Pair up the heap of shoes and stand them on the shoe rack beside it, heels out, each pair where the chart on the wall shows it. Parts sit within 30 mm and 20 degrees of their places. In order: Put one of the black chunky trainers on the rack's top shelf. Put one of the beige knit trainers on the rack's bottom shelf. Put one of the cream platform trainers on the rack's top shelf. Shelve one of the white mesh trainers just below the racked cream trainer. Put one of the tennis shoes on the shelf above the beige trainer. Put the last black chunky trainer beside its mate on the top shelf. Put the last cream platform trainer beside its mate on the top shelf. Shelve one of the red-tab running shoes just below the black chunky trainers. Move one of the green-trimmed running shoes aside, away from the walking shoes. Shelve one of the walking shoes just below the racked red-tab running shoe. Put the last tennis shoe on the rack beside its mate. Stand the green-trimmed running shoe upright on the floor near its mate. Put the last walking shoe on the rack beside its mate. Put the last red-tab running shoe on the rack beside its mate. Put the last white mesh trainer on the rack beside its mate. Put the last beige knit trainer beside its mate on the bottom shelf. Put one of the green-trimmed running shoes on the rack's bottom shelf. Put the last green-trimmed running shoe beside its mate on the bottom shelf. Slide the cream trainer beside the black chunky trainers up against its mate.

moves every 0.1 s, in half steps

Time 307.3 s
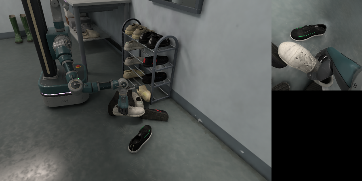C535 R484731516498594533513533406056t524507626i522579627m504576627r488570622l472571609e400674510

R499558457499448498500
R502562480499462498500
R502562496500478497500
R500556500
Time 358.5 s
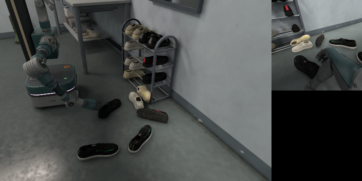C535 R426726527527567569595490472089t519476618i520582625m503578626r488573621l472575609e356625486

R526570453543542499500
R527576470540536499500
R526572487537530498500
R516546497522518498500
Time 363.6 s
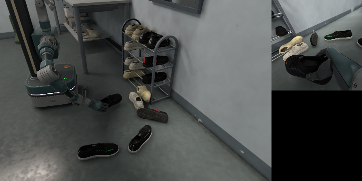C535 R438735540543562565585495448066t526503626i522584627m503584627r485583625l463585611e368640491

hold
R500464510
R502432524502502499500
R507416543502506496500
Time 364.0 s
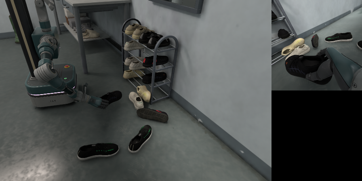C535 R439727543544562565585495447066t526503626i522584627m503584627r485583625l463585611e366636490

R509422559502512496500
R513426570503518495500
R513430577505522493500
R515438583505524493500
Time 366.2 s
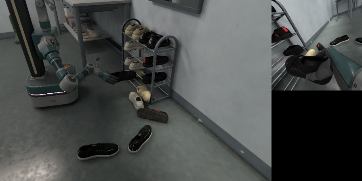C535 R457702591572554544555494417066t526503626i522584627m503584627r485583625l463585611e387669514

R561498538e523532548
R580500551498500494500e529536561
R583502551496498495500e532528564
R586500552e531526570
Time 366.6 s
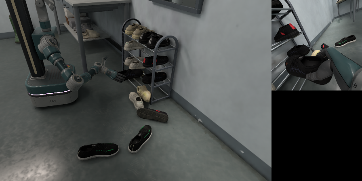C535 R475702601574553543555490417066t526503626i522584627m503584627r485583624l463585611e393675525

R586498549e528526573
R585500547500500497500e526522574
R583500549e529514577
R580498548e524516581
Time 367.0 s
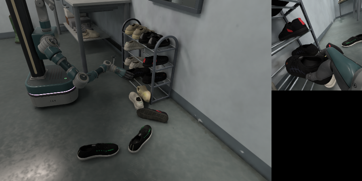C535 R491703610574552543555490417066t526503626i522584627m503584627r485583625l463585611e399679541

R578496545e512524585
R570498539e505526586
R562500535e503520583
R554498531499500498500e505510576
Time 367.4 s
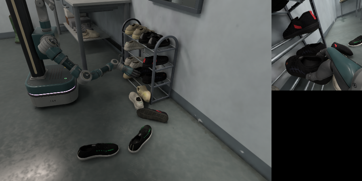C535 R507703619574552543555490417066t526503626i522584627m503584627r485583624l463585611e401684558

R547498529e507502569
R540498524e506500562
R534500519500500500500e506498555
R521508514498500504500
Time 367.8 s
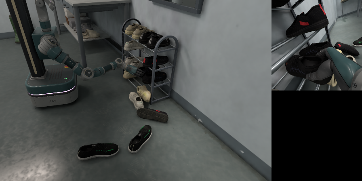C535 R516704623573553542555490417066t526503626i522584627m503584627r485583624l463585611e403683571

R508514507497500505500
R501512502
hold
hold
Rt494515502i500508500m500508500r500508500l505508497
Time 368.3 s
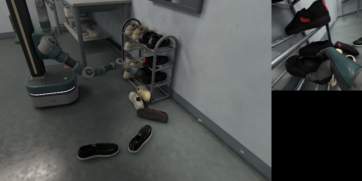C535 R516706624572556542555490417066t526503626i522584627m503584627r485583624l463585611e403683573

Rt491493499i500512499m500517499r499517499l505510497
Rt492494499i500515498m499519499r500519498l506508497
Rt496489497i500510498r500515497l505504498
R499500498498500501500t498492499i500501500m500498500r501500499
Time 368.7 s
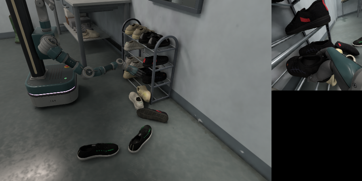C535 R516706624572555542555490417086t518499626i522598626m502602626r485601623l470595607e403683573

Rt497495499i500495500m502492500r502494500
R500498500t497498500m502492500r502493500
Rt498500500r501495499l500499501
Rt498499500i499500500
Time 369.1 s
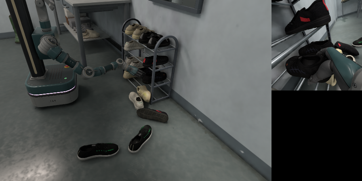C535 R516706624572556541555490417087t514493625i522595625m504595626r487596622l472596606e403683573

Rl500500501
Rr501500500
hold
R496496498t502500500i500507500m500507499r500507500l500507497
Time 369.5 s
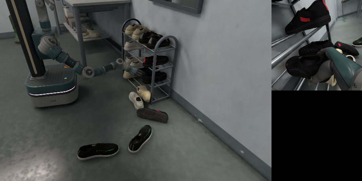C535 R516706624572556541555490417088t513492624i521595626m504595626r488595622l473594607e403683573

R476488486t502495499i500510499m500512499r500510500l500509495
R453480474t502489495i500515495m500516496r500517496l499515491e470534460
R437474463500502500500t501487494i500514493m500515494r500514495l500512493e452548457
R433468462502500496500i500510494r500510495e441552463
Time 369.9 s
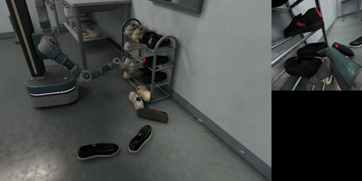C535 R508703619572556541555490417096t515481620i521609623m504612622r488612619l473608600e397689567

R440460461506498482500i500507495r500505497l500505496e441546455
R451454468509494467500l499504497
R459452474512488454500
R462452479514480447500
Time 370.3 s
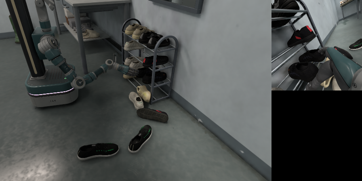C535 R497693613579538547556483419096t515478618i521615618m504617619r487617616l472614595e386697556

R462456482512472444500t500499499
R459460481508468447500
R456468481502462452500
R455474480497456458500
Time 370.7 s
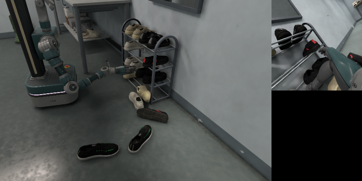C535 R489683610575506566563464431096t515478617i521616618m504617619r488617616l472614595e376699543

R452484479490452465500e491460407
R451492481482450471500e516428389
R448500480472448481500
R448508477465450492500
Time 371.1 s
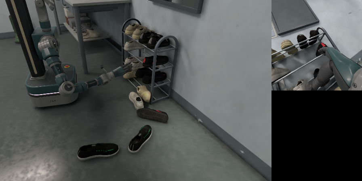C535 R478681607548503587573443462096t515478617i521616618m504617619r487617616l472614595e377686522

R449518475457456501500
R450528473451462509500
R455534472447474517500
R459538471445484521500
